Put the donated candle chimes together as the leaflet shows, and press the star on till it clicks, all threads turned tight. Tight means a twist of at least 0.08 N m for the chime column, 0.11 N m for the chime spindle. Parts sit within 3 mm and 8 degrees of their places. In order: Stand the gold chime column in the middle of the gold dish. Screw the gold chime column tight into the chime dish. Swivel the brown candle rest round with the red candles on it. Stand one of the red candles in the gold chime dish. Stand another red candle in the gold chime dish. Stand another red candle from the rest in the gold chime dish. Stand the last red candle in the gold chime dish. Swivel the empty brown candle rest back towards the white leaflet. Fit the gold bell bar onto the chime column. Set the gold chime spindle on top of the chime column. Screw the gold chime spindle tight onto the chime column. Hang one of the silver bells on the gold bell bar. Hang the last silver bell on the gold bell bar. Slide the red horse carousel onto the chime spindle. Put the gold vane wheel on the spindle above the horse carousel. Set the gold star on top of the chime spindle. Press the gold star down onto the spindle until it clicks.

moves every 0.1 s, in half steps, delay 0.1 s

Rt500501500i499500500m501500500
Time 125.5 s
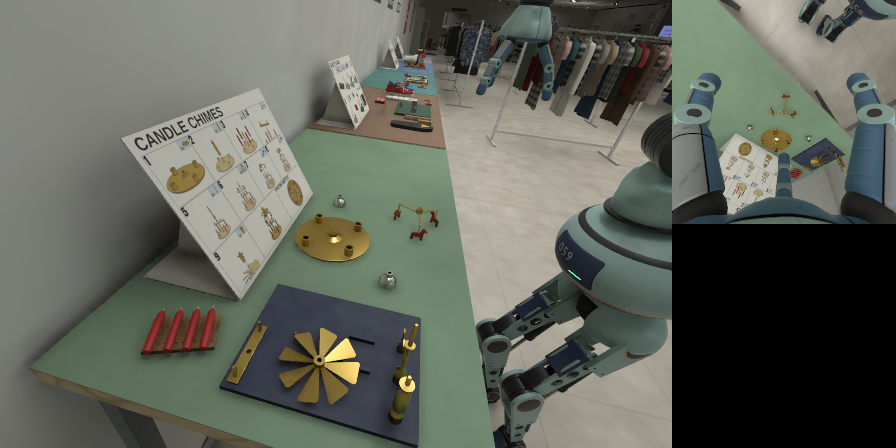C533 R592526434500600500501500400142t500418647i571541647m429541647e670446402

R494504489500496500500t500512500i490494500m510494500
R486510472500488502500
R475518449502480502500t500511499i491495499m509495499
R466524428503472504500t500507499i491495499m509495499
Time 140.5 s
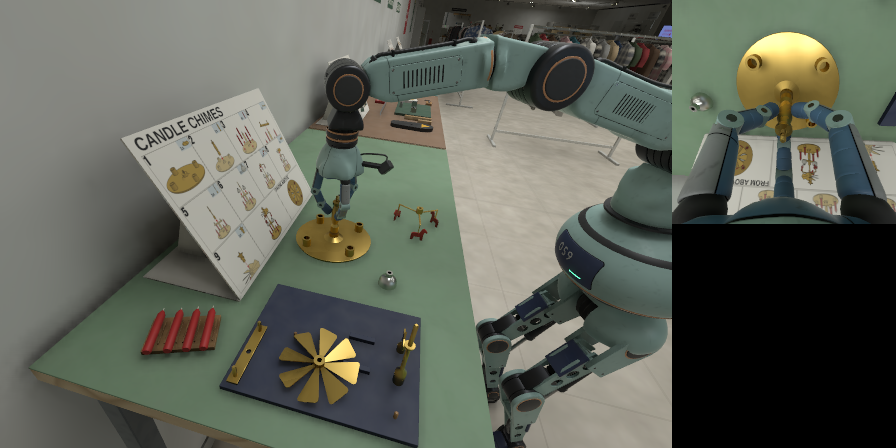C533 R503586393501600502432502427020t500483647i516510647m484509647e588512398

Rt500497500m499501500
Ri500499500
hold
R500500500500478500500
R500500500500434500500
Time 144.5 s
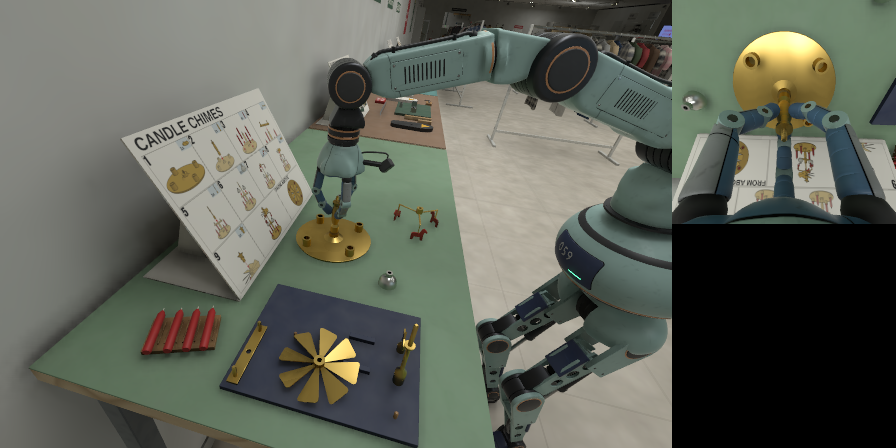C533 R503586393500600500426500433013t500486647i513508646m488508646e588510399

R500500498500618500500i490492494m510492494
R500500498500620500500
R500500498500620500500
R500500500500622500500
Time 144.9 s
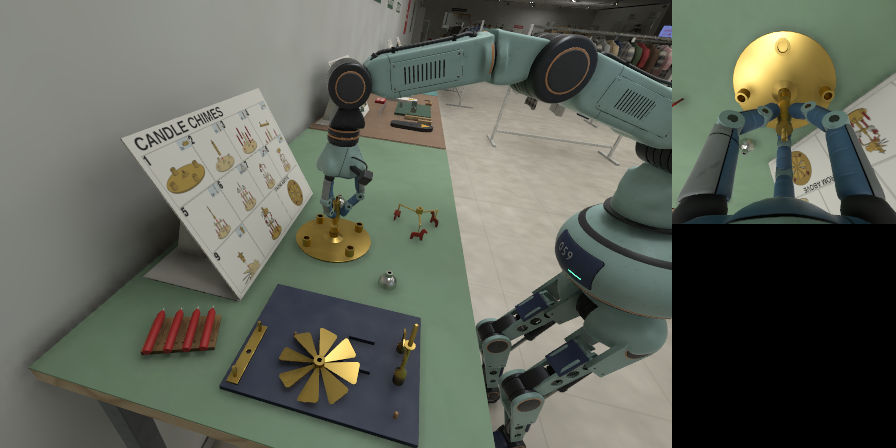C533 R503586393500600500401500515013t500486647i513508647m488508646e588511398

R500500500500622500500
R500500498500618502500
R500500500500620502500
R500500500500620500500
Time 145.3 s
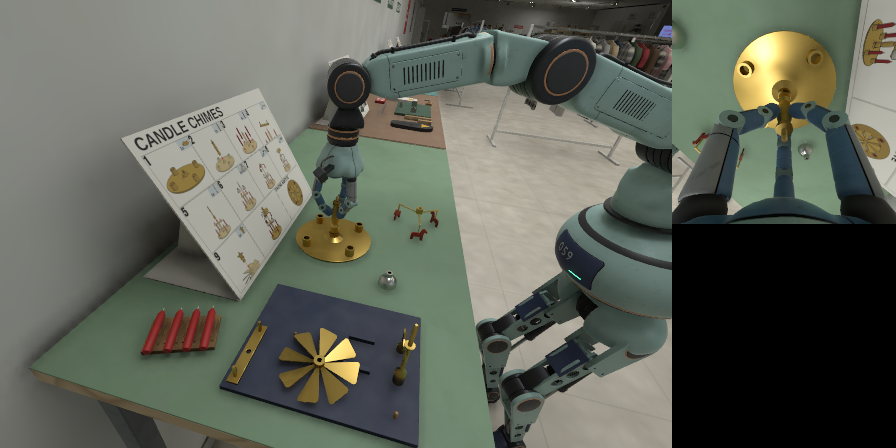C533 R503586393501600500451500587013t500486647i513508647m488508646e588511398

R500500500500620500500
R500500500500620500500
R500500500500620500500
R500500500500620500500
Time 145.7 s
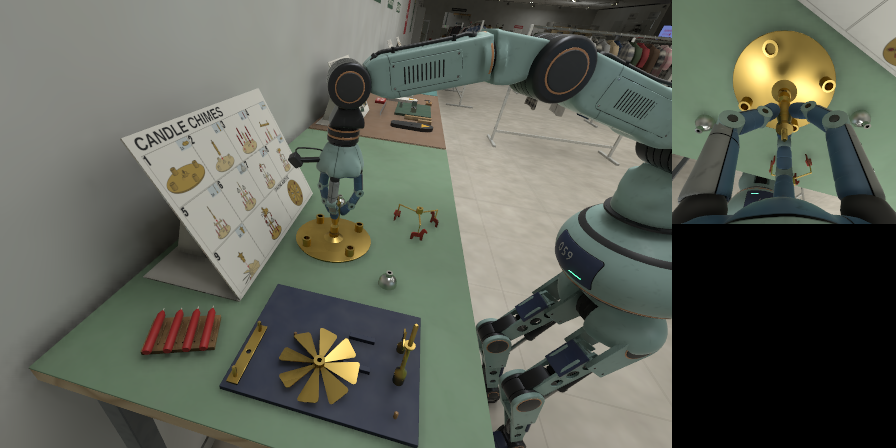C533 R503586393501600500548500588013t500486647i513507647m488507646e588511399

R500500500500618500500
R502500500502598500500
R502500500502552500500
hold
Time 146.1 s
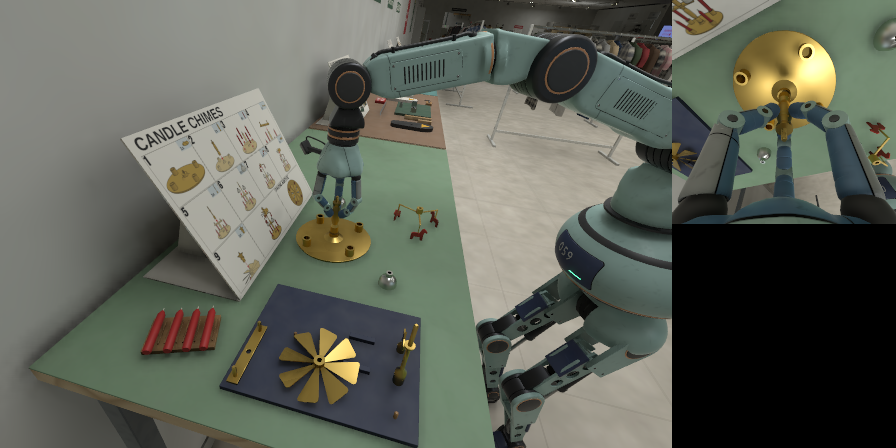C533 R503586393500600500595500531013t500486647i513507647m488507646e588511399

hold
R500500500t500508497i491494495m508494496
Rt500503499i496498499m503498499
Rt500499500i501500500m499500500
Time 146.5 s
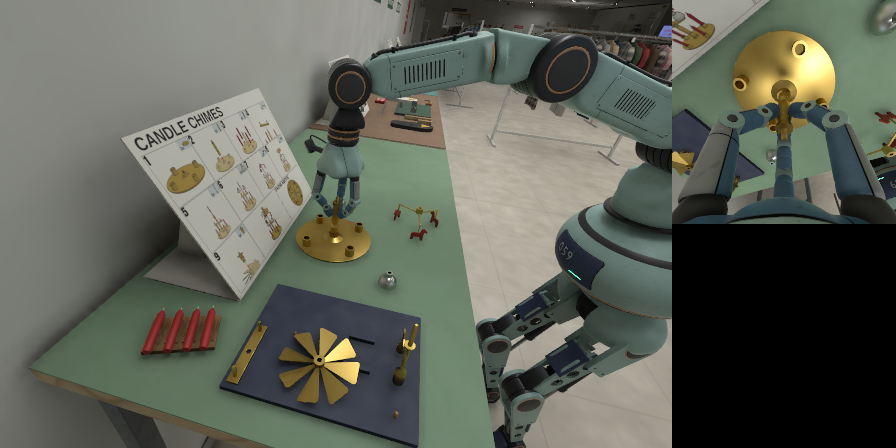C533 R503586393500600500596500529013t500486647i513507647m488507646e588511398

Rt500497500i503501500m497501500
Rt500495499i504502499m496502499
hold
Rt500497500
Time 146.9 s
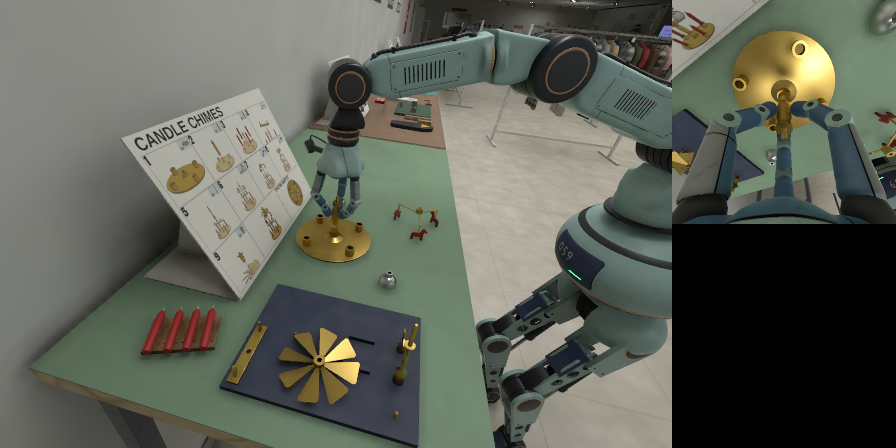C533 R503586393500600500596500529021t500481647i517509646m484509646e588511398

Rt500499500
R500500500500496500500m499501501
R500500500500458500500
R500500500500416500500
R500500500500394500500
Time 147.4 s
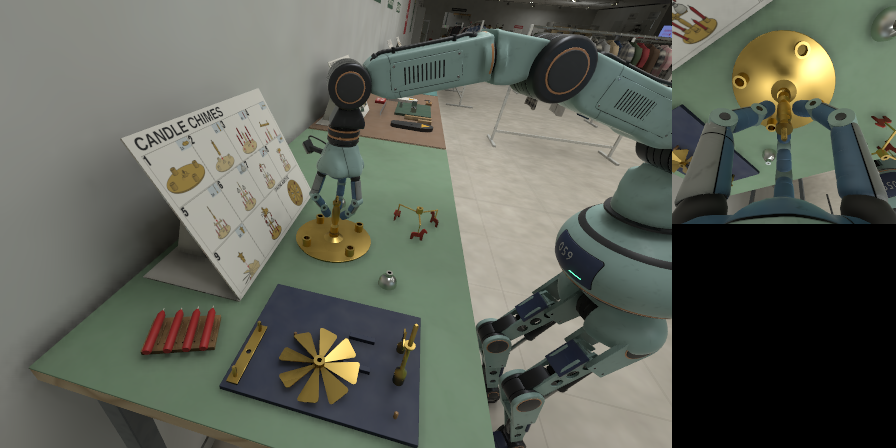C533 R503586393500600500591500541024t500480647i518510646m483510646e588511398

R500500500500388500500
R500500500498390500500
R500500500498388500500
R500500500500388500500
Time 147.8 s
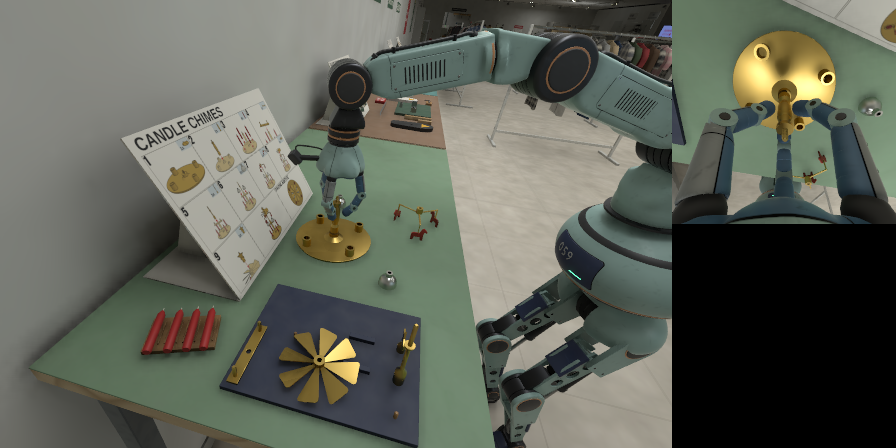C533 R503586393500600500523500597024t500480647i518510646m483510647e588510399

R500500500500390500500
R500500500500388500500
R500500500500388500500
R500500500500388500500
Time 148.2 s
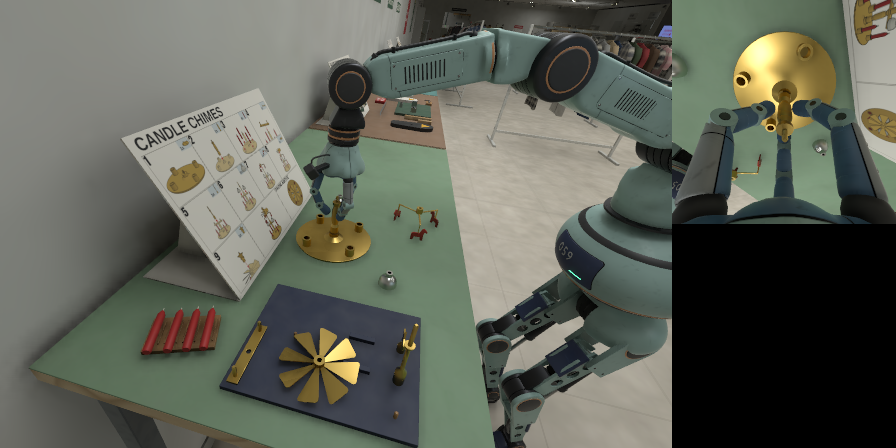C533 R503586393500600500453500588024t500480647i518510646m483510647e588510399

R500500500500390500500
R500500500500390500500
R500500500500388500500
R500500500500388500500
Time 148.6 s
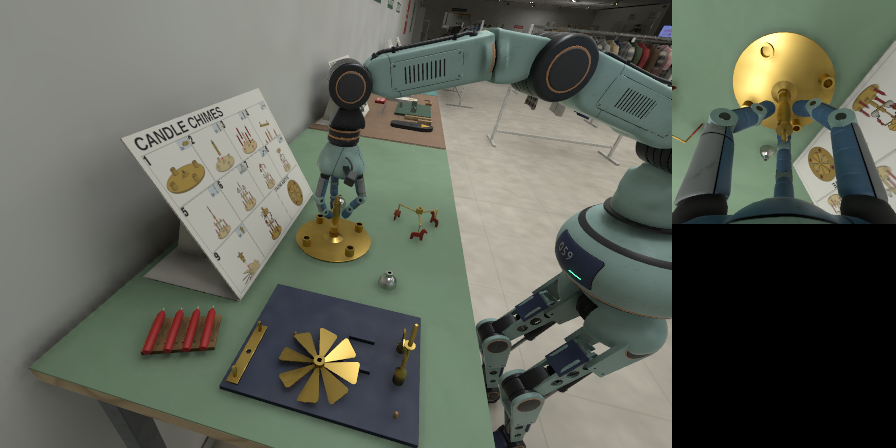C533 R503586393500600500401500515024t500480647i518510646m483510647e588510399

R500500500500388500500
R500500500500388500500
R500500500500390500500
R500500500500388500500
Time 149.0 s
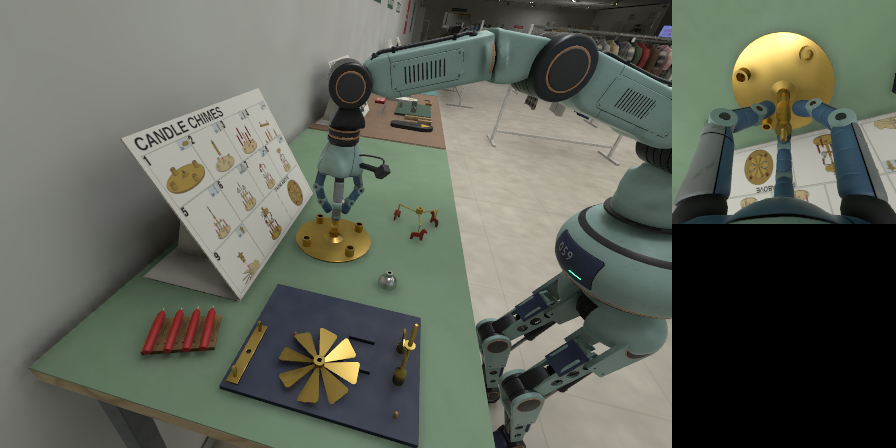C533 R503586393500600500416500445024t500480647i518510646m483510647e588510399

R500500500502390500500
R500500500502390500500
R500500500500390500500
R500500500500388500500
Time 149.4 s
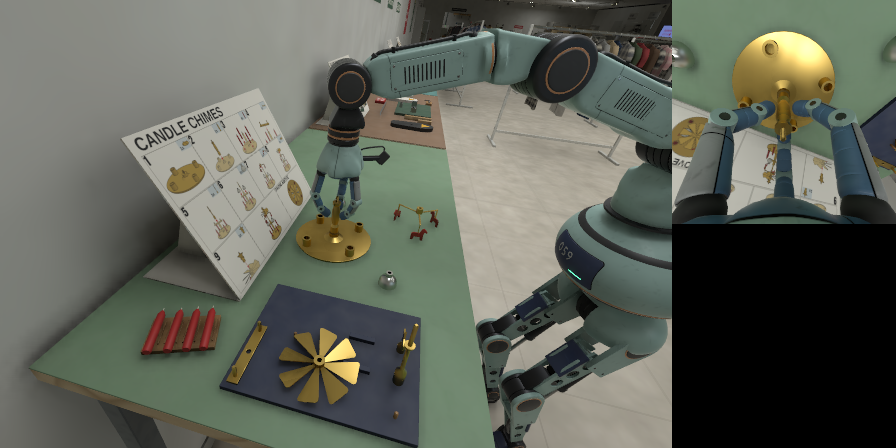C533 R503586393500600500495500400024t500480647i518510646m483510647e588511399

R500500500500388500500
R500500500500388500500
R500500500500390500500
R500500500500388500500
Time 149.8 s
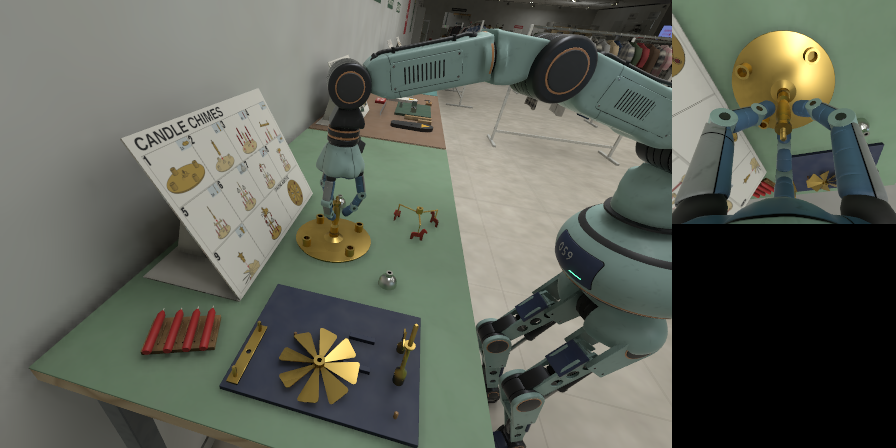C533 R503586393500600500563500422024t500480647i518510646m483510647e588511399

R500500500500392500500
R500500500500432500500
R500500500500474500500
hold
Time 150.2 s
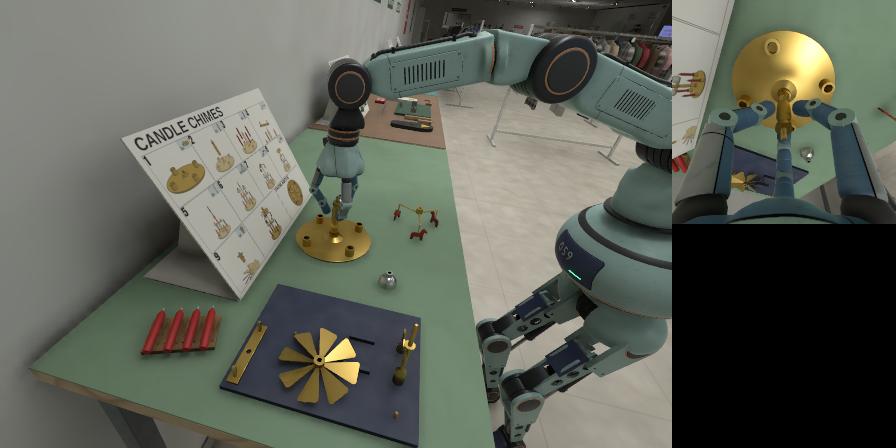C533 R503586393500600500599500483024t500480647i518510646m483510647e588511399

hold
Rt500505500i496499500m504497500
hold
Rt500505500i496498500m505497500
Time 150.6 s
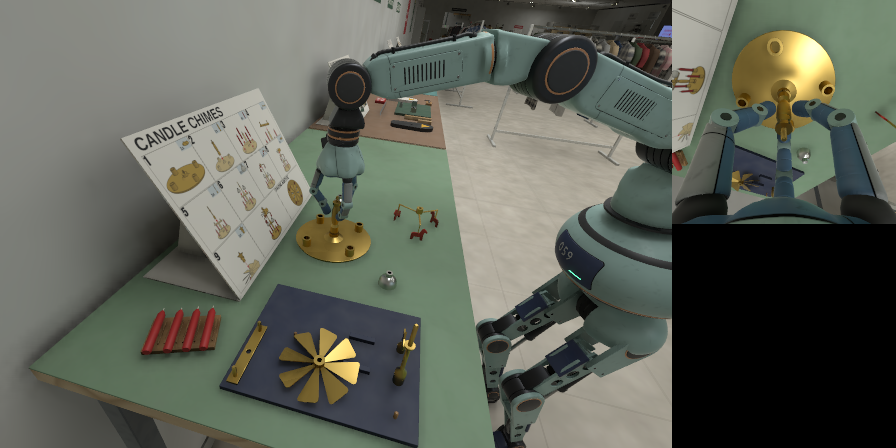C533 R503586393500600500599500484019t500483647i515509646m485509647e588511399

Rt500505500i496498500m505497500
Rt500500499m505497500
Rt500503499i498499499m503498498
Rt500506497i494496497m507496496
Rt500509496i491495495m510495494
R500500500500504500500t500507497i493496496m508496496
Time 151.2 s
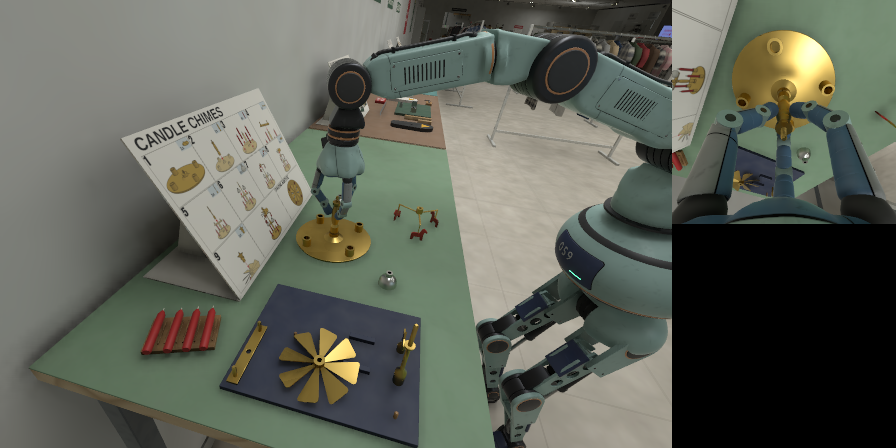C533 R503586393500600500599500484014t500485647i513508646m488507647e588511398

R500500500500544500500
R500500500500590500500m508495495
R500500500500614500500t500507497i492496496
R502500500500620500500t500508496i491495495m509494494
